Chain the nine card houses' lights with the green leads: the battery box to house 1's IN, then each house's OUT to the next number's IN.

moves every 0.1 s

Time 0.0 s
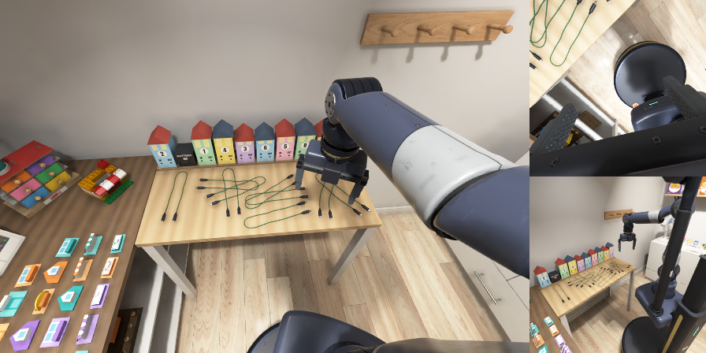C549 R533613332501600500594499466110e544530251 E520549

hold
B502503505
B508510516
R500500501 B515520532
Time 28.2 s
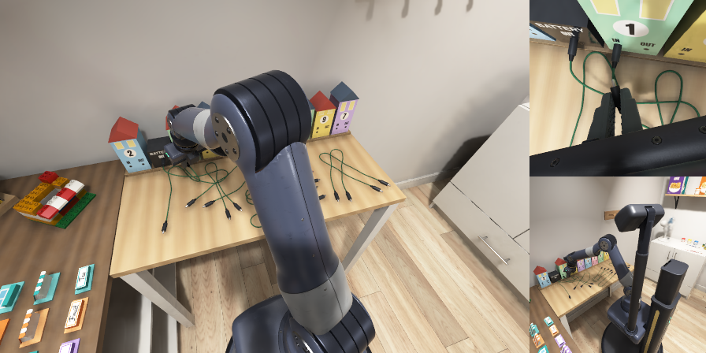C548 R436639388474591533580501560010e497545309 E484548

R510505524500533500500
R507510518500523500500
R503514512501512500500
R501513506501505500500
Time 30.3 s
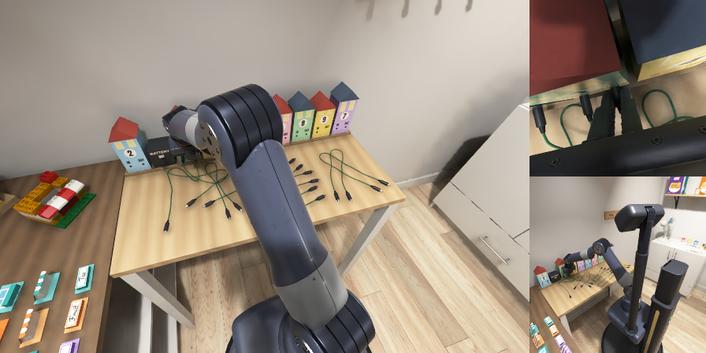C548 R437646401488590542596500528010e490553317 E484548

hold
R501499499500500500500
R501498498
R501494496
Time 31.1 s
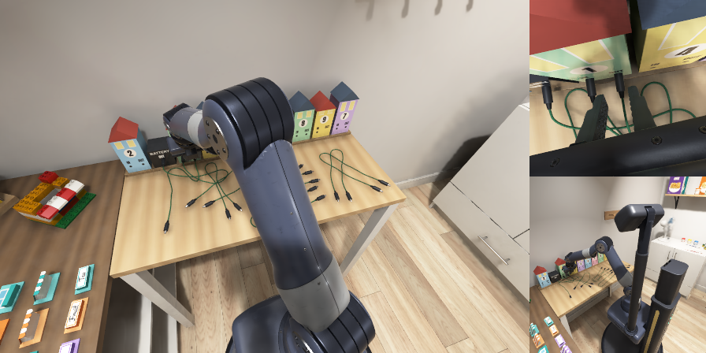C548 R437641397483590541593500538028e494548313 E484548

R496496470500462500500
R496499470500459500500
R496499470500458500500
R495500469500456500500
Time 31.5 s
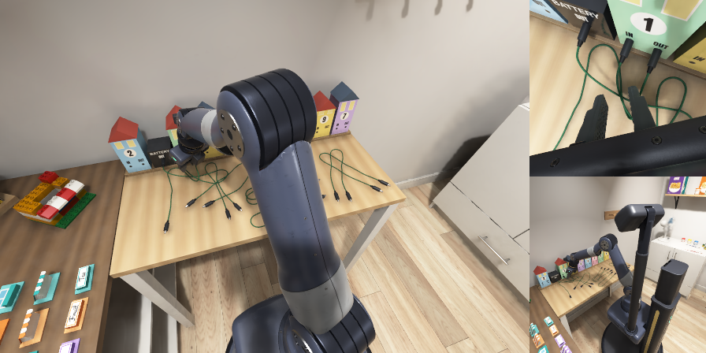C548 R435640383463590523553500585028e499544309 E484548

R495500469500456500500
R495500470500456500500
R495499469500456500503
R495500469500457500500
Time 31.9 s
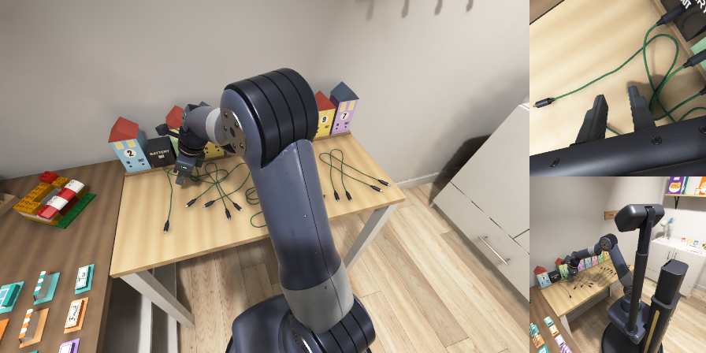C548 R433640370457590496490500600029e499545311 E484548

R495500469500457500500
R495500469500457500500
R496500469500457500500
R496501469500456500500
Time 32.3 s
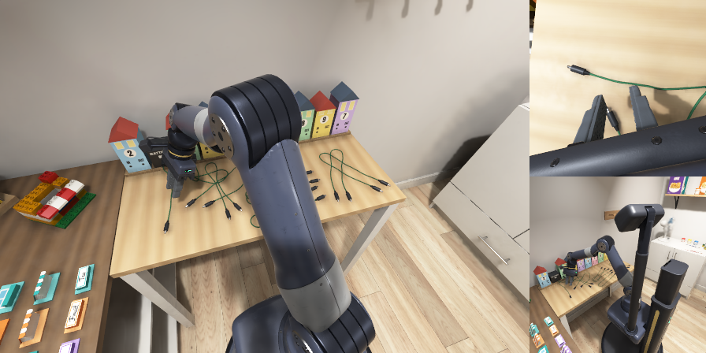C548 R430640356468590471433500574031e494548313 E484548

R496500470500457500500
R496500470501458500500
R496502470501459500500
R497507475500466500500
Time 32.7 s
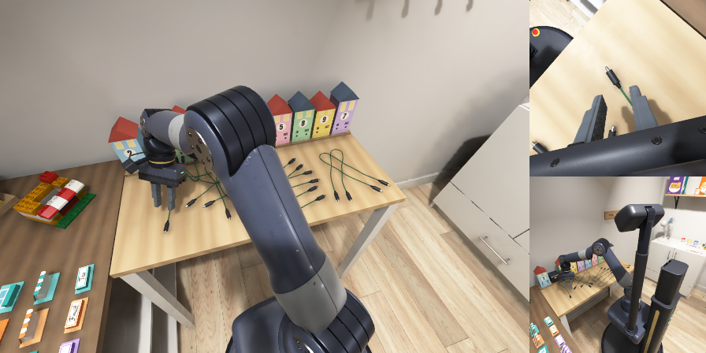C548 R428641343492591459402500519031e486551312 E484548

R498513482500474500500
R499514489500485500500
R500513495500494500500
R501508499
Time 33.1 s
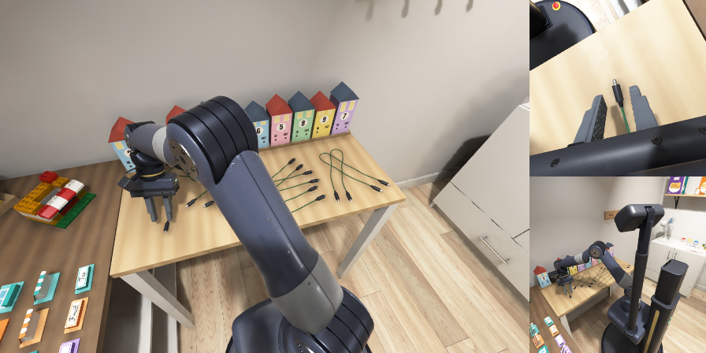C548 R428647338503591458400500493031e481554312 E484548

R501502500500500501500
hold
R502499500500500500500
R502500499500500500491
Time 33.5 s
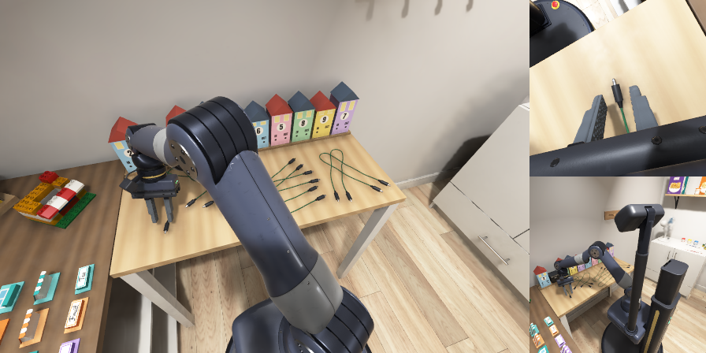C548 R428648338503591458400500492031e481555312 E484548

R502503498
R503507497
R503510497500501500500
R502512498
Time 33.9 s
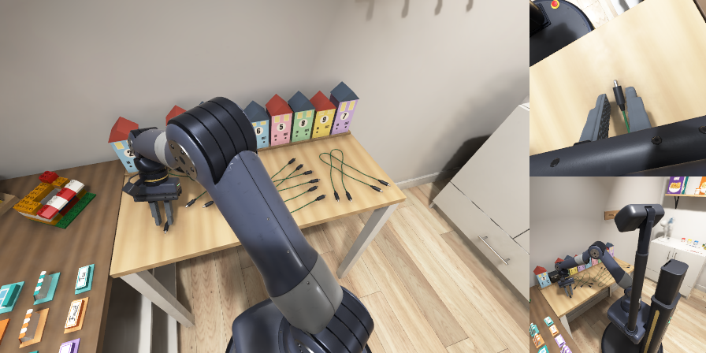C548 R428651337503591458400500493022e481555312 E484548

R501511499
R501508500
hold
hold
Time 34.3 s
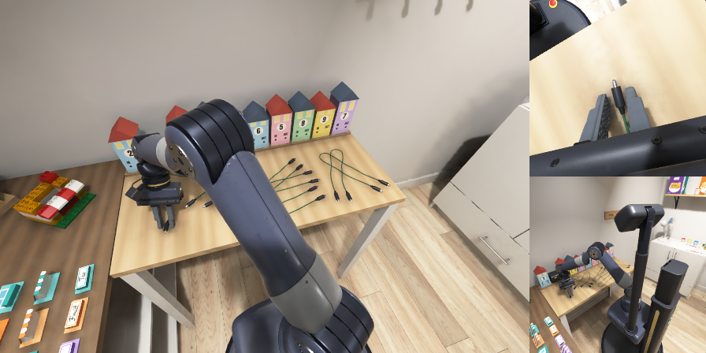C548 R428654337503591458400500493022e480556313 E484548

R501500499500500500478
hold
hold
hold
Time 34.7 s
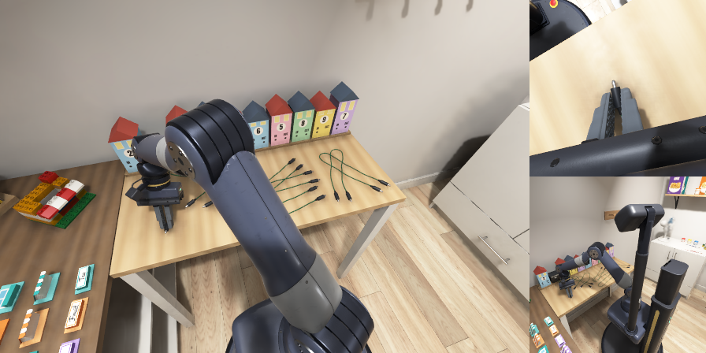C548 R429654337503591458400500493011e480556313 E484548

hold
hold
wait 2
R500493500
R500486500
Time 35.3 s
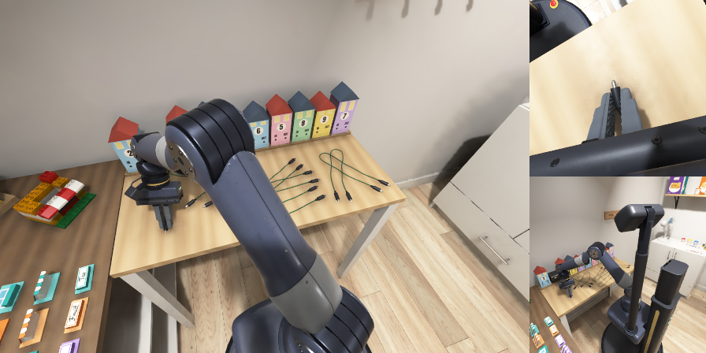C548 R428652337503591458400500493011e480556313 E484548

R500475501500502500500
R498470502500506500500
R493473507500516500500
R488481512500526500500
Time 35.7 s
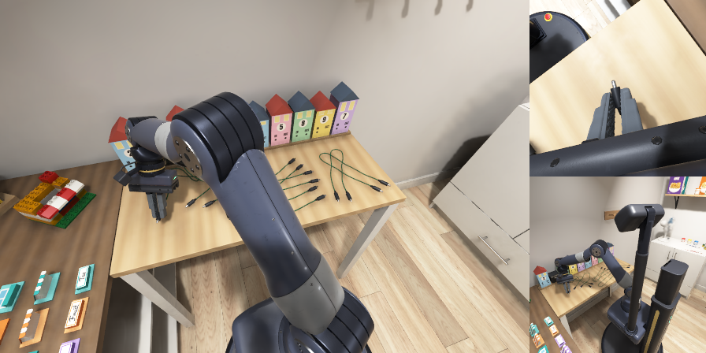C548 R426642340496591458401500510011e483552311 E484548

R484490517500535500500
R480495520500540501500
R479498522500543501500
R479498521500544500500
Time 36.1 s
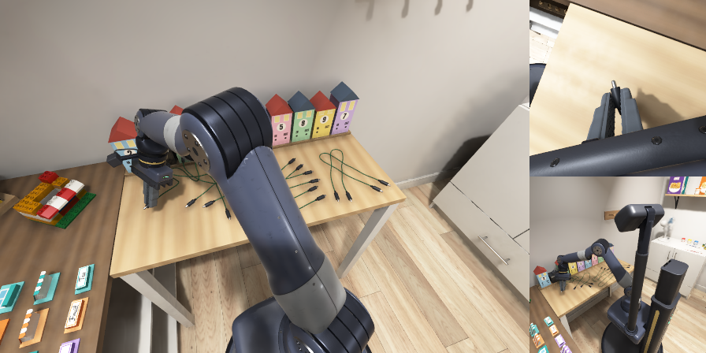C548 R417640348473591468424500565011e486551312 E484548

R479498521500544500500
R479497522500544500500
R479497521500543501500
R479498521500543500500
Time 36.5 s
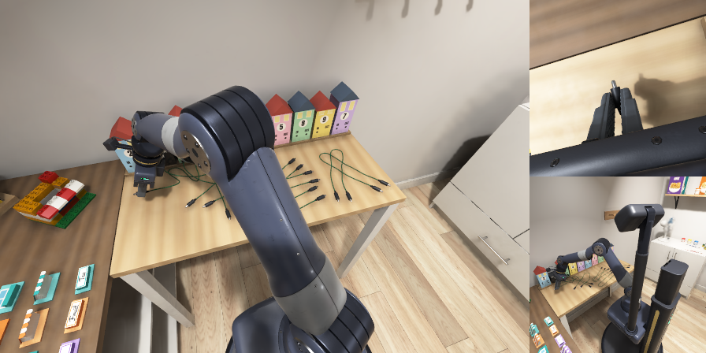C548 R407639358459591491479500598011e487550310 E484548

R479498521500543500500
R480498521500543500500
R480498520500544500500
R479497521500544500500
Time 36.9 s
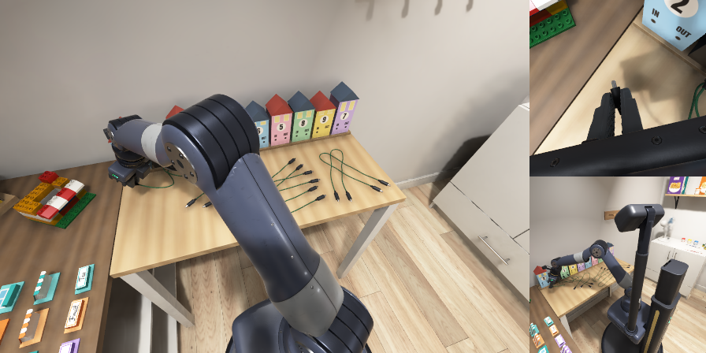C548 R398639367462591517542500591011e482551308 E484548

R479498521500543500500
R479498521500544500500
R481500520501541500500
R483502519501538500500
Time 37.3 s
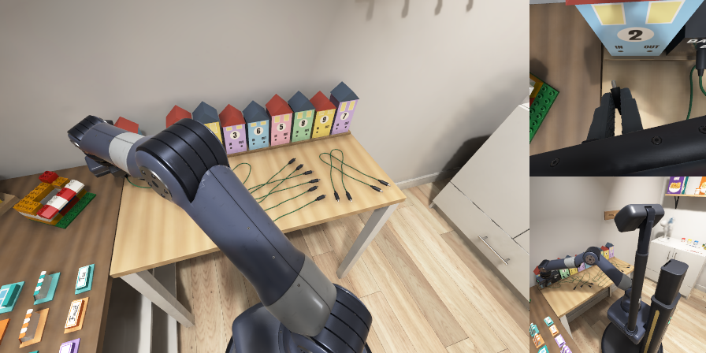C548 R389639376480591537587500549011e471561308 E484548

R487507516500528500500
R492512512500518501500
R496512507500508501500
R499509503
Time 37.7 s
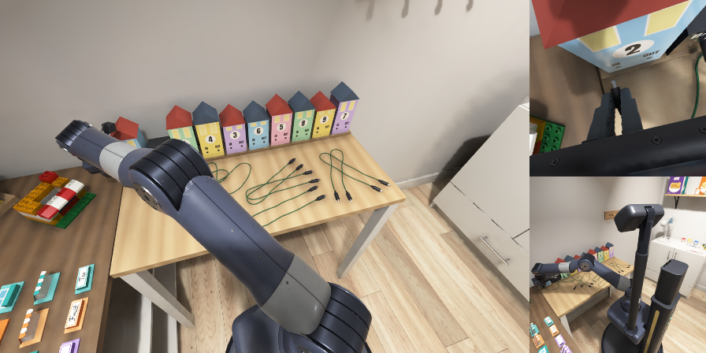C548 R386644381488591540596500528011e462572312 E484548

R500504501
R501501500
hold
hold
R505501504502500500500
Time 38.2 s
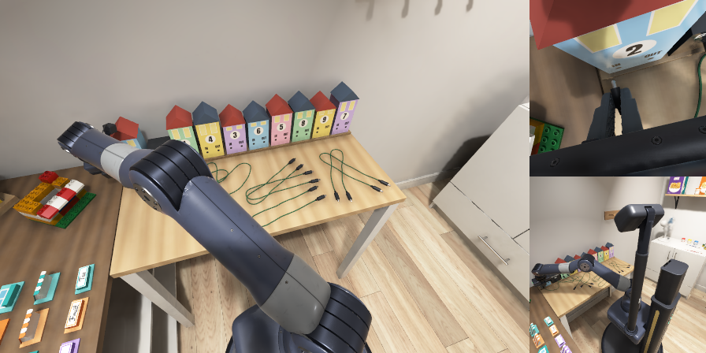C548 R386645381488591541596500528011e462573312 E484548

R508503508503500501500
R506501507
R502499505
R499498506501500500500
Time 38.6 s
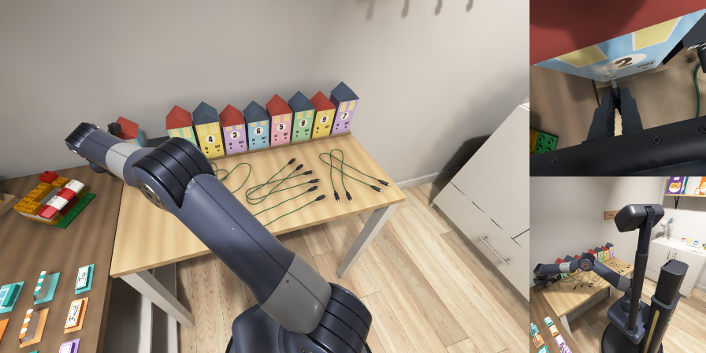C548 R387645384487590543596500528011e463572313 E484548

R498499508
R498499509
R498499510
R498499509
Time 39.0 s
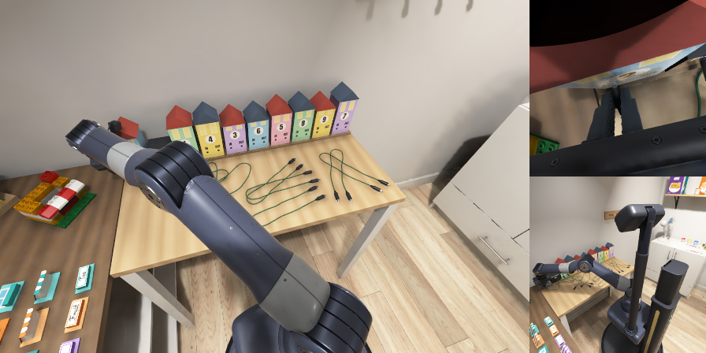C548 R386646387488590542596500528011e462576315 E484548

hold
hold
R500499501
R501499499501500501513
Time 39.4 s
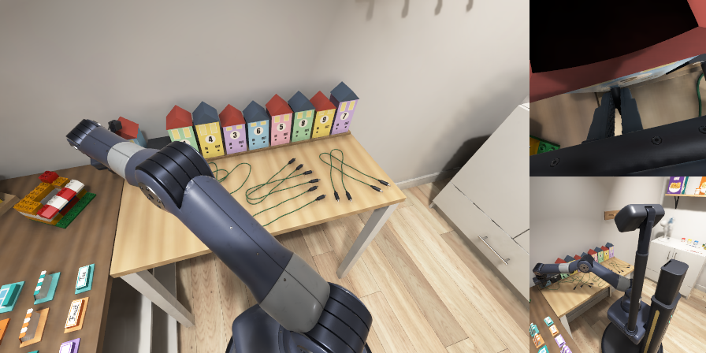C548 R386646387488590543596500528011e462576315 E484548

hold
hold
hold
R501498498
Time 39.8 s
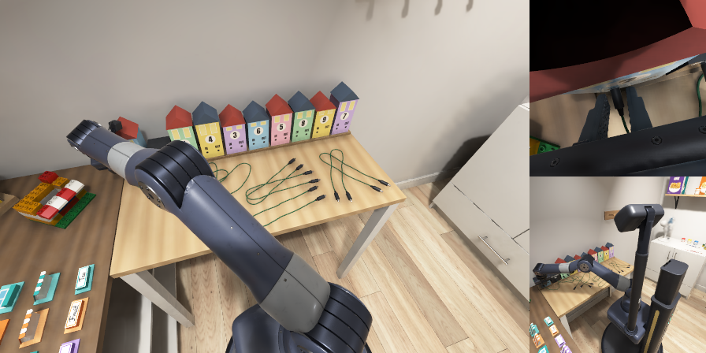C548 R386646387487589543596500528024e462575315 E484548

R502494496
R505489493500498500504
R514486488500491500500
R525486484500482500500
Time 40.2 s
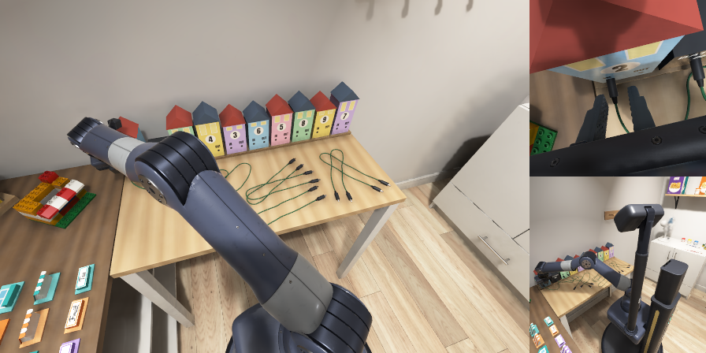C548 R390642383483589542593500537028e466569312 E484548

R538489481500472500500
R546495481499465500500
R549498481499463500500
R548500482500463499503
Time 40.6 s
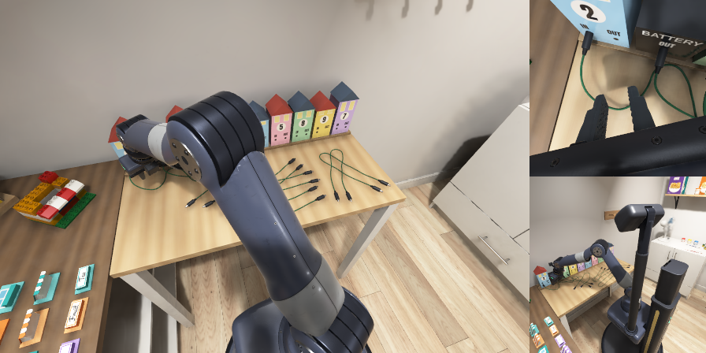C548 R409640375465590528563500577028e484551308 E484548

R547501482500463499500
R548501482500461499500
R549500481500460499500
R551500480500459499500
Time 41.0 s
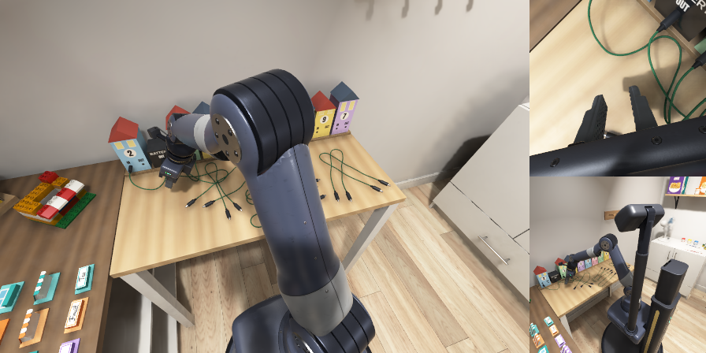C548 R430640367457590505511499599031e498543307 E484548

R551501480500459499500
R552501480500458499500
R547505482499462499500
R538512486499469499500
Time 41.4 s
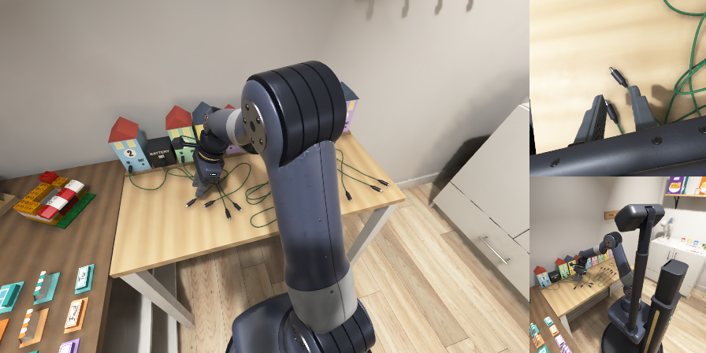C548 R450642360461590481455499589031e506541308 E484548

R526516490500479499500
R513515495500490499500
R505510498500496499500
R502505499
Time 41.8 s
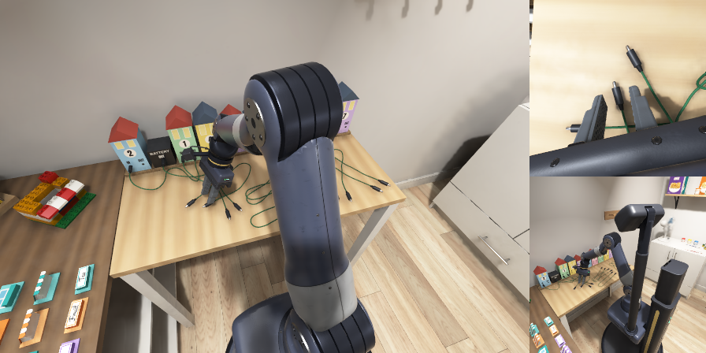C548 R455647358465590476442500582031e506543311 E484548

hold
hold
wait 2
R500503499500499500491
R500508498
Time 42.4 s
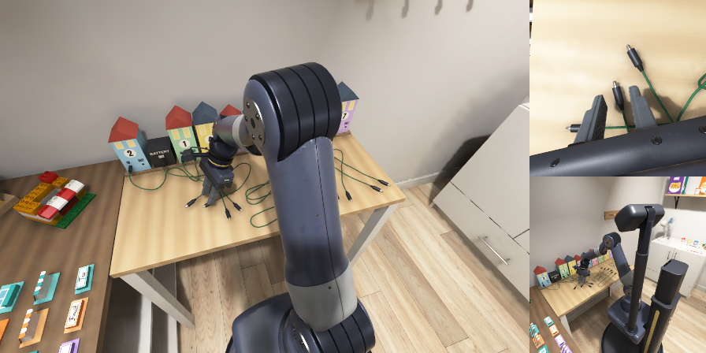C548 R455648357465591476442500581030e506543312 E484548

R501512498500499500500
R501513499
R501510500
R500507500
